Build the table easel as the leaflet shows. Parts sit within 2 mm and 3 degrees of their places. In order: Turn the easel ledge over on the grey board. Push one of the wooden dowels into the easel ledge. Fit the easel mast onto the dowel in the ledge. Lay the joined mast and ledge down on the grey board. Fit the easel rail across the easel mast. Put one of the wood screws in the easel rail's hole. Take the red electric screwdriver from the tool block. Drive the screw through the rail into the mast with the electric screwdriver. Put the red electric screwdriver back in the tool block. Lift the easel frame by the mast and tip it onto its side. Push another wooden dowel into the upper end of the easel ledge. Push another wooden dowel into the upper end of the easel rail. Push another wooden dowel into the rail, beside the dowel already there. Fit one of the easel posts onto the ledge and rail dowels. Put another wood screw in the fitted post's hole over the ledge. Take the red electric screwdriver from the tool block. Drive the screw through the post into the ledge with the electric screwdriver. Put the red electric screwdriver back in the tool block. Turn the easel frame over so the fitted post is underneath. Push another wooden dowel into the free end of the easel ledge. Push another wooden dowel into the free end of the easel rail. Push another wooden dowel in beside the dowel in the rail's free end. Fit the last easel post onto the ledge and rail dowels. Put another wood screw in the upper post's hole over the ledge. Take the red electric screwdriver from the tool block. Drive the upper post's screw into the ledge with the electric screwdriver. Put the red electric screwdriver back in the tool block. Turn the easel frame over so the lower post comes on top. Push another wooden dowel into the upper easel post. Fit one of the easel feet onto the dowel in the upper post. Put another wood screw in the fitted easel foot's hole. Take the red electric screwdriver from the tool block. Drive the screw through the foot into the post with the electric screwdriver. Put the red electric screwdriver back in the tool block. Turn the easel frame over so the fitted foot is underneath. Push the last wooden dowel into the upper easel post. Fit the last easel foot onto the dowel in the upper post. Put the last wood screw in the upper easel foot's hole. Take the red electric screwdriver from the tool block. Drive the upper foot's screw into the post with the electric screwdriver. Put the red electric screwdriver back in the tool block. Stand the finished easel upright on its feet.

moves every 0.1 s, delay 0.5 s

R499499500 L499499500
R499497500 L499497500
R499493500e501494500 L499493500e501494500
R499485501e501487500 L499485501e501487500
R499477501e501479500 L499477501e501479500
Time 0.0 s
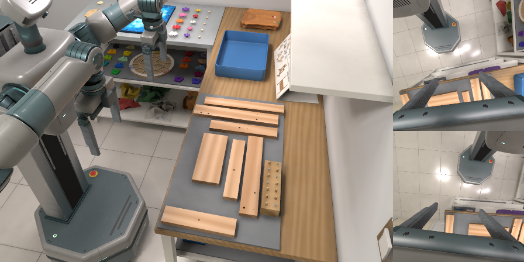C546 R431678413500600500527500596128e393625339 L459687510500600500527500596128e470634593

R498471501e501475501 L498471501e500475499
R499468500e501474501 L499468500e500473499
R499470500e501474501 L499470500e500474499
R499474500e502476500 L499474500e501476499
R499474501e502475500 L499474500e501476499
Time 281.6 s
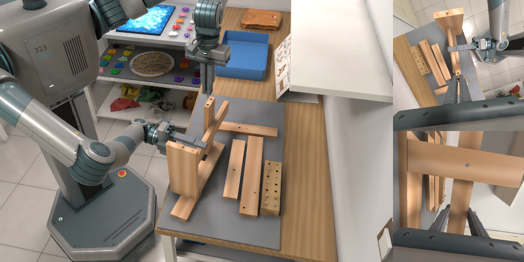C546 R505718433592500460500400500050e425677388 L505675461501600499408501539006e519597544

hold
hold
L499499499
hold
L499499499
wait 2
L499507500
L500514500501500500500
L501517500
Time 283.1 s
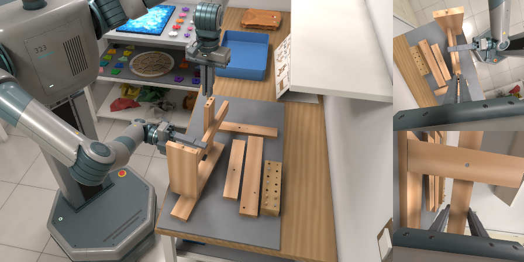C546 R505718433592500460500400500050e425677388 L506678460500600500408500539006e520599543

L498508500
L498511500
hold
hold
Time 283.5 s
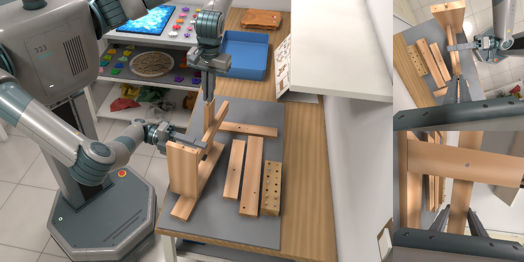C546 R505718433592500460500400500050e425677388 L506682460500600500408500539006e520601542

hold
hold
L499498502e499496500
L499486502
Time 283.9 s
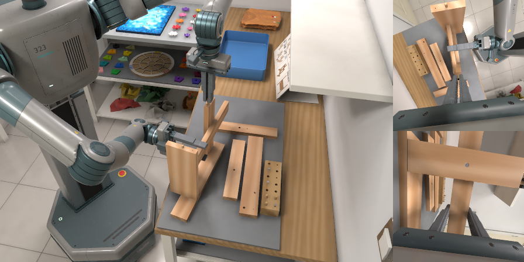C546 R505718433592500460500400500050e425677388 L506682460501600500408501539006e521601542

L499477502
R498498500 L498472501
L497480500
hold
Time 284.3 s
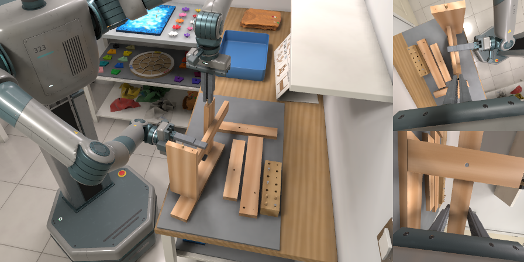C546 R505718433592500460500400500050e425677388 L506683460501600499408501539006e520601542

L498496500
hold
hold
hold
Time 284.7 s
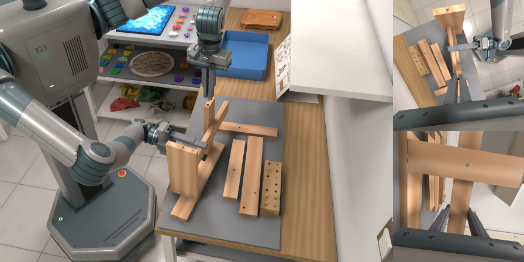C546 R505718433592500460500400500050e425677388 L506676460500600500408500539006e519598543

hold
L498507500499500501500
L497515499
L497519500
L497517500499500500500
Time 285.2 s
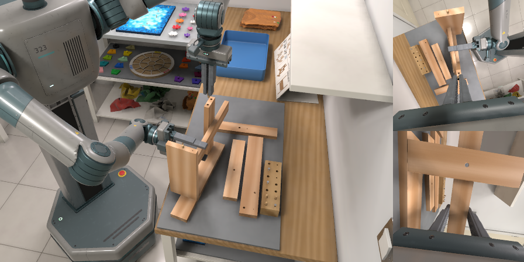C546 R505718433592500460500400500050e425677388 L506675460500600500408500539006e519597543

L497513500
L497509500
L498507500
L498506500
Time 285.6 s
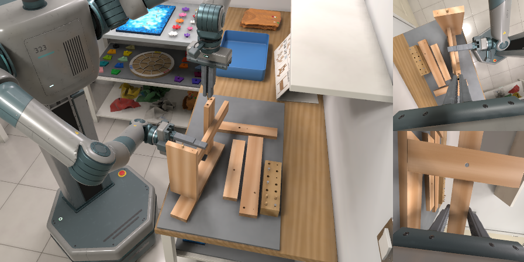C546 R505718433592500460500400500050e425677388 L506679460499600499408500539006e520600543

L498507500
L498507499
hold
hold
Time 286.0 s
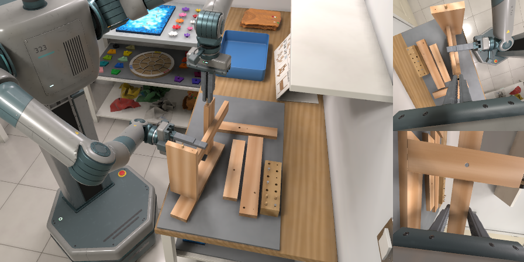C546 R505718433592500460500400500050e425677388 L506683460499600499408500539006e521602543

hold
hold
L498502501500500500510
L498501501500500500509
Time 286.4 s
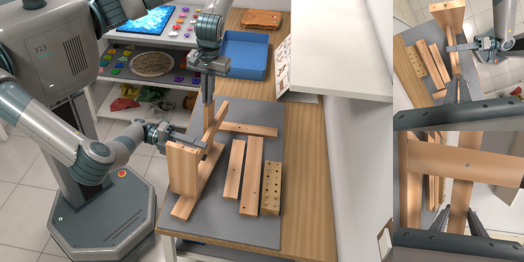C546 R505718433592500460500400500050e425677388 L506685460499600499408500539006e521603543

hold
L498495500e499495498
L498485500
L498477501501500499500
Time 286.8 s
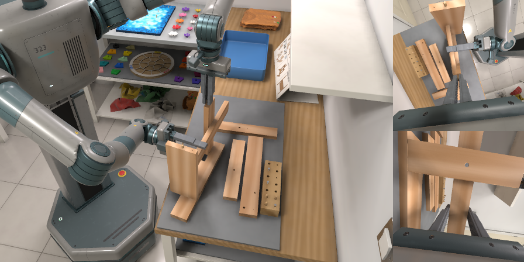C546 R505718433592500460500400500050e425677388 L506685460499600499408500539016e521603543

L493478503
L487488505
L488499505
L493506503
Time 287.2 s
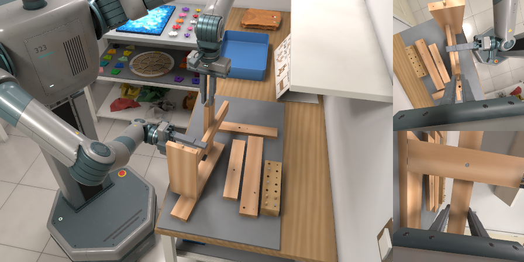C546 R505718433592500460500400500050e425677388 L506684460499600499408500539015e521602543

L497509501
L498509500
L498509500
L498509500
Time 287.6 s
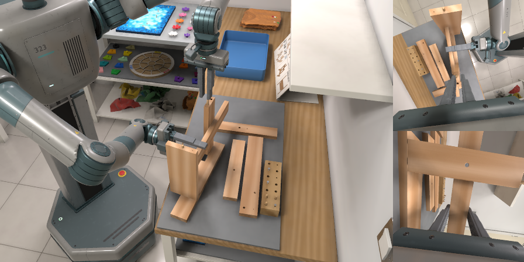C546 R505718433592500460500400500050e425677388 L503680461500600499408500539015e520599544

L498511500
L498513500
L497514501
L497515501
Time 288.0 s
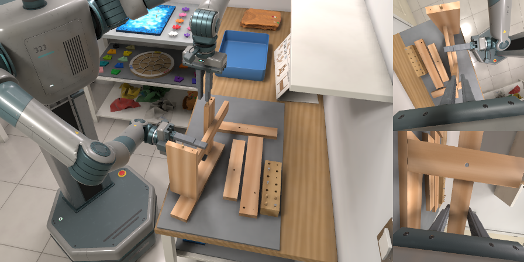C546 R505718433592500460500400500050e425677388 L503682462500600499408500539015e520601544

L496516502
L497517502
L497516502e502506497
Le501503496
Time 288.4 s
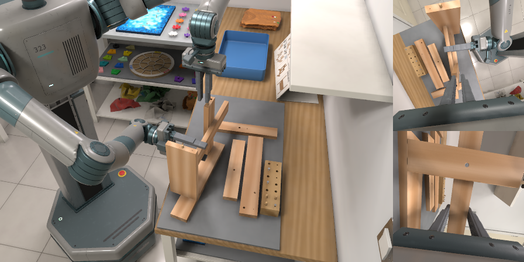C546 R505718433592500460500400500050e425677388 L503684462501600499408501539015e521602543

hold
hold
hold
L498497501501500501500
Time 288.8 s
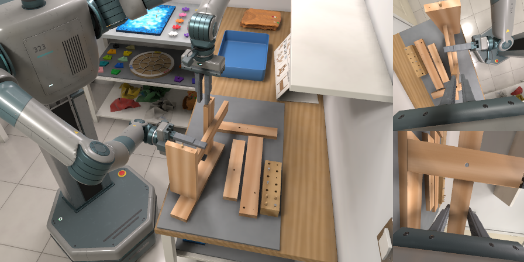C546 R504718433592499460499400500050e425677389 L502685462502600498408502539015e521602543

L500483498500499500500
L512484484502498499500
L525492470503496498500
L535510459504495498500e505499450
L539522454504495499500e506506447
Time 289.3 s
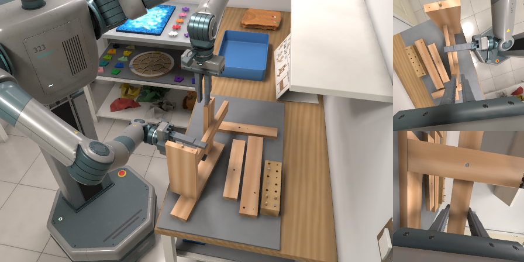C546 R504718433592499460500400500050e425677388 L502685462502600498408503539015e520601543

L540529454503496499500e505512446
L540532455501496499500
L540534455500496498500
L540534455500496498500
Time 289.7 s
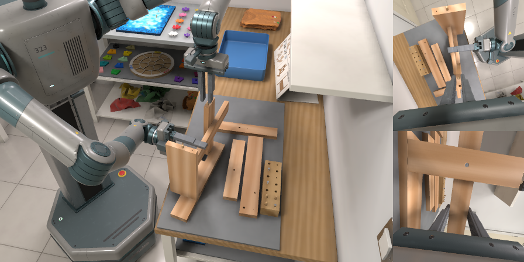C546 R505718433592500460500400500050e425677388 L508682456503600501407503536015e521599534

L539535455499497499500
L538535455499497499500
L538537456498496500500e495533450
L538537457498496500500
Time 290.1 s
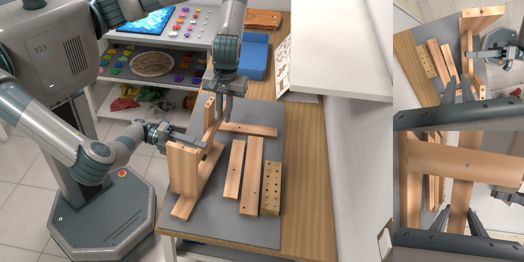C546 R505718433592500460500400500050e425677388 L522692440503600505405501531015e523604517

L537539460497496500500
L535540462497496500500
L531543467496496500500
L525544472496496500500
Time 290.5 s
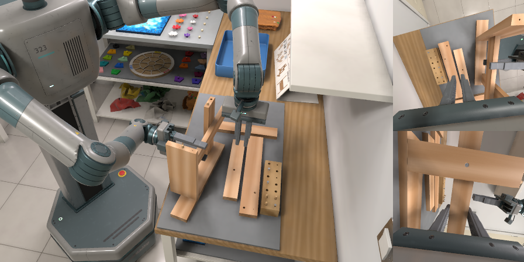C546 R505718433592500460500400500050e425677388 L537705425502600506404501527015e523615500

L516542482
L508537491498498500500
L502524497
hold
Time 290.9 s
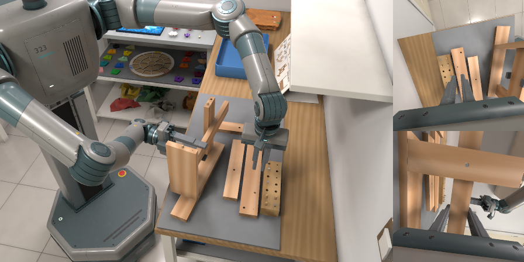C546 R505718433592500460500400500050e425677389 L550719411500600504403499522015e519629483

L498502500499500499500
hold
L499498501
hold
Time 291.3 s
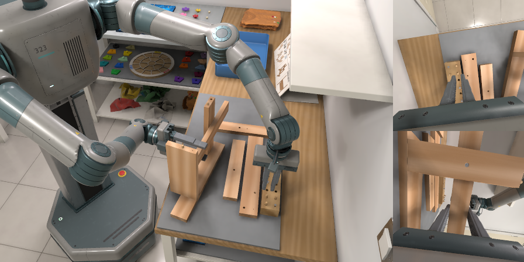C546 R505718433592500460500400500050e425677389 L556733405499600501402499519015e515641475

hold
hold
hold
hold
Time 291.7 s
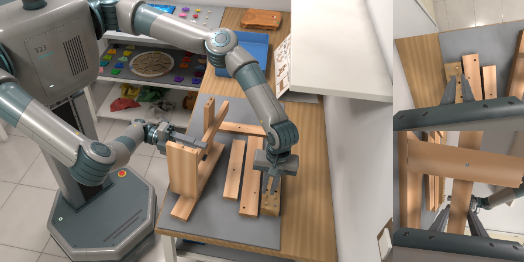C546 R505718433592500460500400500050e425677389 L556735405499600500402499519015e515641476

L497498501
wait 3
L498507501500501499500
L497515500
L497519501
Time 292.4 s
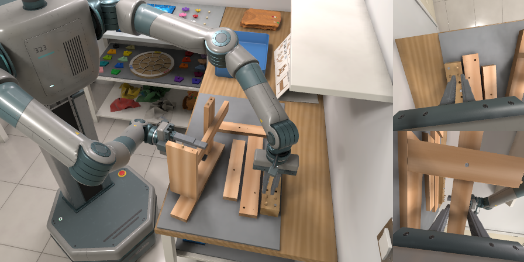C546 R505718433592500460500400500050e425677389 L556735405499600500402500519015e515641476

L498516500
L498510501
hold
hold
L498498501
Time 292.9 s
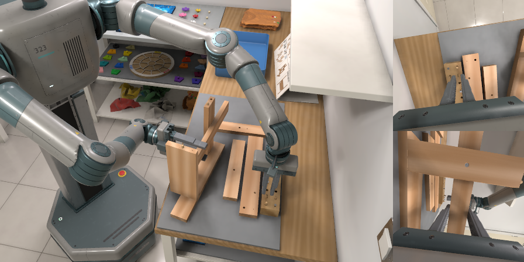C546 R505718433592500460500400500050e425677389 L555738405500600500402500520015e515643475

hold
hold
L498498501500500500485
hold
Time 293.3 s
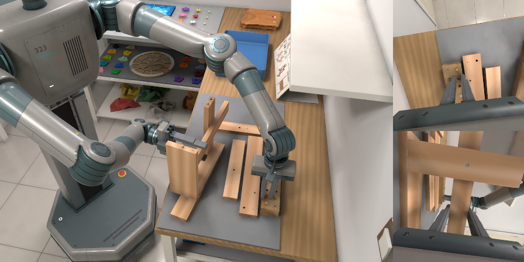C546 R505718433592500460500400500050e425677389 L555742405500600500402500520015e514645475

hold
hold
L498496500
L498483500
L497467501
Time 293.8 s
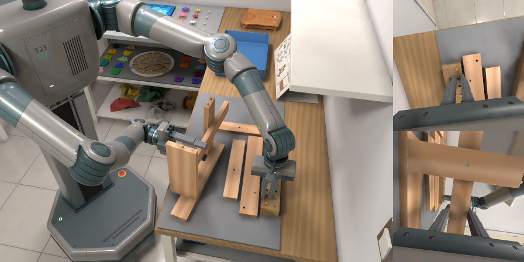C546 R505718433592500460500400500050e425677389 L555742405500600500402500520006e514645475

L492453509501501500500
L484448518
L476449528502502501500e515456535
L471452534502503502500
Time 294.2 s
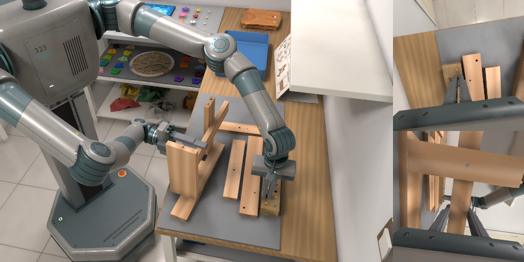C546 R505718433592500460500400500050e425677389 L555741405500600500402500520006e515645475

L468457539503503502500
L466459542503503502500
L465461544
L465462544502503502500
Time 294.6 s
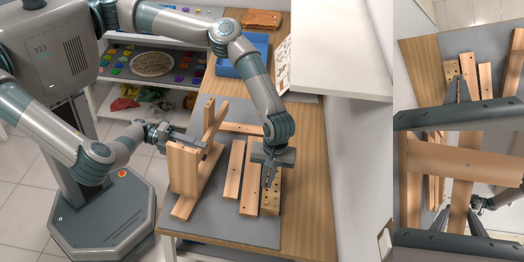C546 R505718433592500460500400500050e425677389 L552725409501600501402501521006e520631485

L466463544501503502500
L466463544501503502500
L467463544501503501500e500477543
L467462544501504501500e498478542
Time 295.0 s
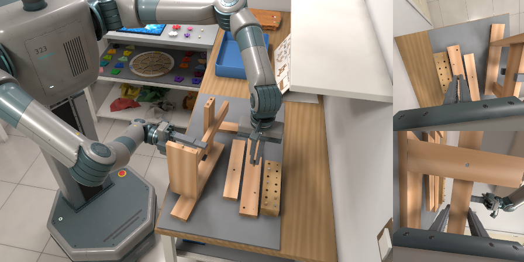C546 R505718433592500460500400500050e425677388 L541710423500600503403499525006e523618501

L468461544501504501500e496479543
L469461544500504501500
L470460543500504500500
L470460543499505500500
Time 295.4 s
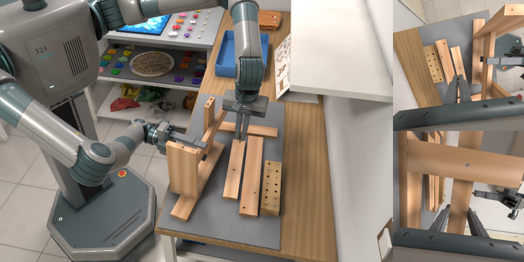C546 R505718433592500460500400500050e425677388 L529698438499600503404498528006e524609518

L471461541499505500500
L473466538499505500500
L479480529499504500500e493497529
L486496519499503500500
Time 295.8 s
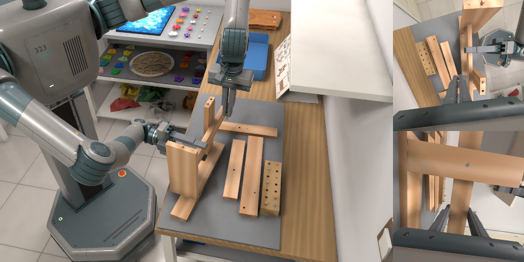C546 R505718433592500460500400500050e425677388 L519685453499600502406498533006e522602535

L492503509
hold
hold
hold
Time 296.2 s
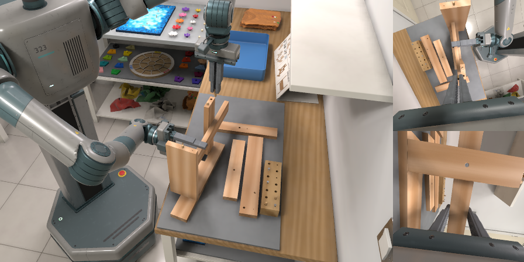C546 R505718433592500460500400500050e425677388 L510673466500600500408500538006e519600549

L498499500
hold
hold
hold
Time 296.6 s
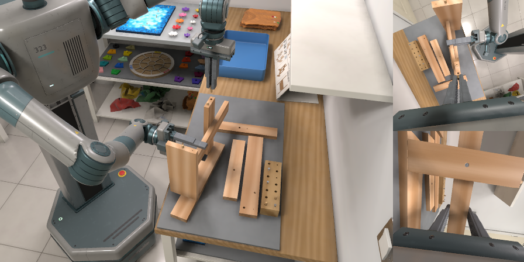C546 R505718433592500460500400500050e425677388 L509675468500600500408500539006e518601552

hold
L499500500
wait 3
L498506500
L498513500
L498517500
L499515500
L499511500500500499500
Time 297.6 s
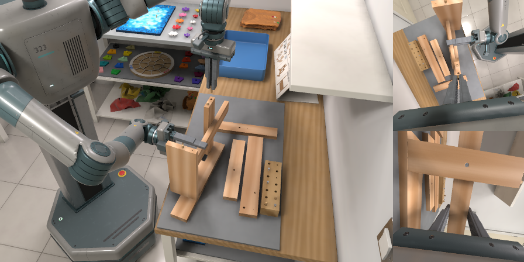C546 R505718433592500460500400500050e425677388 L509675468500600500408500539006e518601552

L499509500
L498507500
L498506500
L498506500
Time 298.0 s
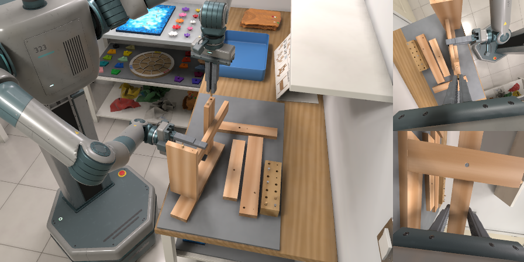C546 R505718433592500460500400500050e425677388 L509680468500600500408500539006e519603551

L499507500
hold
hold
hold
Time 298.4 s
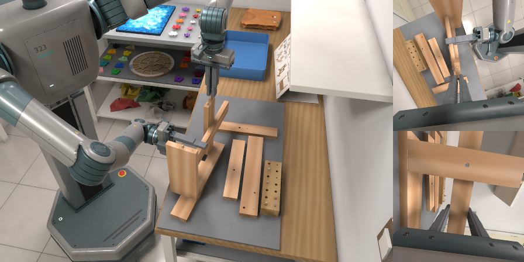C546 R505718433592500460500400500050e425677388 L509683468500600500408500539006e520604551

L498501500500500500510
L498500500500500500509
hold
L499496500
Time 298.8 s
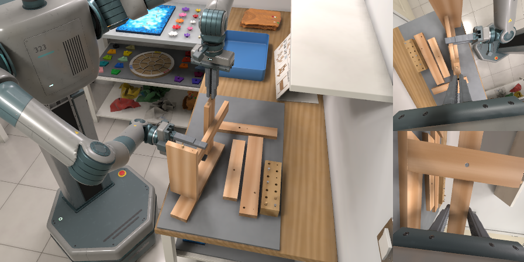C546 R505718433592500460500400500050e425677388 L509684468500600500408500539006e520605551

L498487500e498493500
L497479500e497491501
L491481502e497491502
L487489504e498495503
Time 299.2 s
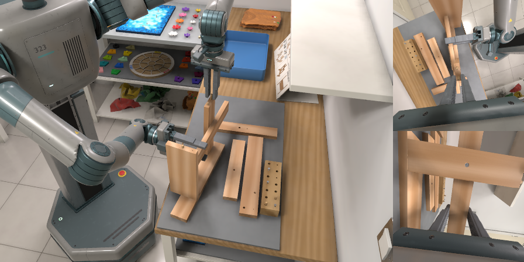C546 R505718433592500460500400500050e425677388 L509685468500600500408500539015e520605551

L488500505
L492506503
L497509501
L498509500
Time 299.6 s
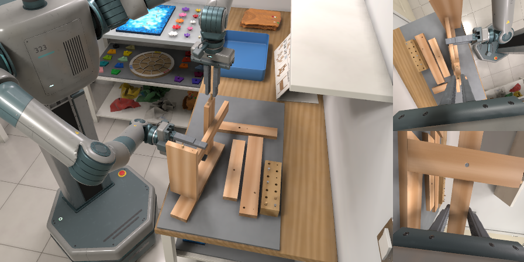C546 R505718433592500460500400500050e425677388 L509680468500600500408500539015e519603551

L498509500
L498509500
L498511500
L498513501500500500500
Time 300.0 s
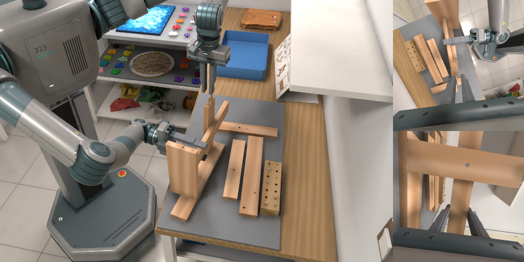C546 R505718433592500460500400500050e425677388 L506681469500600500408500539015e519603552

L498514501
L497515501
L497516501
L497517501
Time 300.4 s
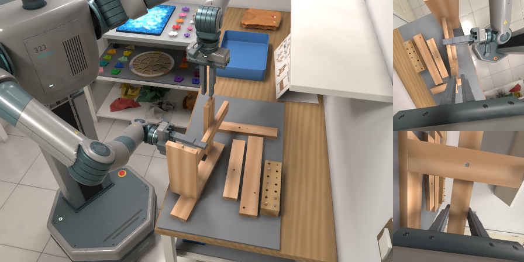C546 R505718433592500460500400500050e425677388 L506683469501600500408501539015e519604552

hold
hold
hold
L498497501500500501500
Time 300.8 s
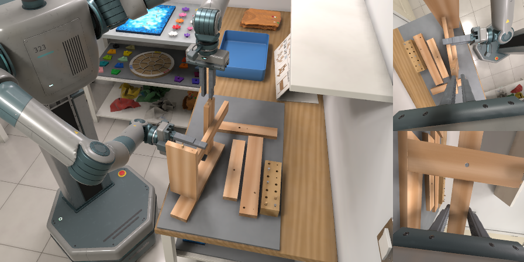C546 R504718433592500460500400500050e425677388 L506685469502600499408502539015e520605552

L500483499500500500500e497491500
L513484490500498499500e499490493
L527493479499496498500e502494483
L537513471499495498500e507504474
L541528468499495499500e509510470
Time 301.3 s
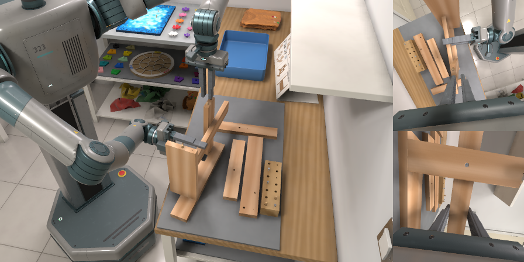C546 R504718433592499460500400500050e425677389 L506685469503600499408503539015e520605551

L541536468499495499500e510515467
L539540470499495499500
L537543471500495499500
L535544471500495500500
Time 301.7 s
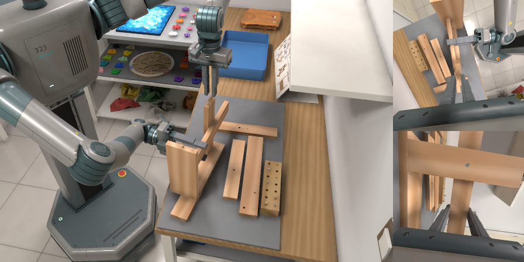C546 R505718433592500460500400500050e425677388 L511682465504600498407504537015e520603547

L534546471500495500500
L532547472499495500500
L530548473499495500500e504527462
L528550475500495501500
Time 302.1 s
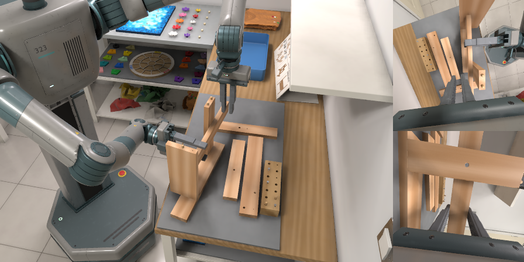C546 R505718433592500460500400500050e425677388 L526695454504600498405504531015e523609536

L524550479500495501500
L518550483500496501500
L511544489500497500500
L504536495
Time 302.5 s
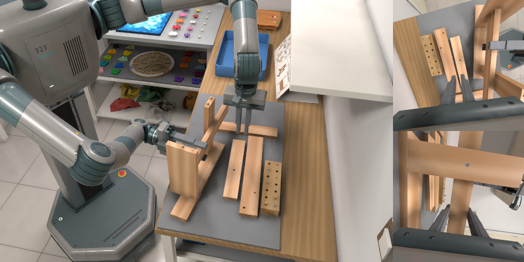C546 R505718433592500460500400500050e425677388 L538711444503600500403503525015e526618523

L500522498
hold
hold
hold
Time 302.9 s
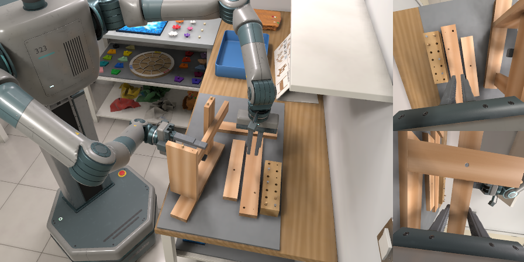C546 R505718433592500460500400500050e425677388 L547729438500600500402500520015e526629512

hold
hold
hold
L499499500500500500517
